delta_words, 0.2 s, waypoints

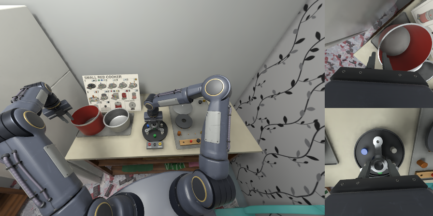R -53 626 415, 0 100 0, 100 0 8, 47. L -573 539 398, 0 100 -1, 67 0 74, 18. Base. Head -14 47. Camera 1505, 0 74 68, 100 0 0

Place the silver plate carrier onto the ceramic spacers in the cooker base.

R down 3 close 10 L right 0 B500500500
